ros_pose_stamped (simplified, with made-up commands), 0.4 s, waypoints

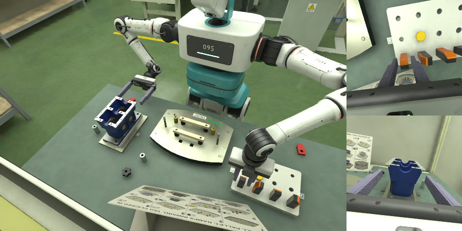R 346 -334 132, 100 9 0, 9 -100 0, 128. L 463 299 73, 0 0 -100, -9 100 0, 39. Base. Camera 818 277 796, -53 -39 -75, -51 85 -8
right_pose: {position: {x: 0.3458, y: -0.3336, z: 0.1315}, orientation: {x: -0.706, y: -0.032, z: -0.707, w: 0.034}}
right_gripper: {position: 0.1279}
left_pose: {position: {x: 0.4632, y: 0.2986, z: 0.0734}, orientation: {x: 0.043, y: -0.999, z: 0.001, w: 0.001}}
left_gripper: {position: 0.0392}
base: {forward: 0.0000, left: 0.0000, turn_left: 0.000}

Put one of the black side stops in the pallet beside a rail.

left_pose: {position: {x: 0.4631, y: 0.2987, z: 0.0789}, orientation: {x: 0.043, y: -0.999, z: 0.001, w: 0.000}}
left_gripper: {position: 0.0003}
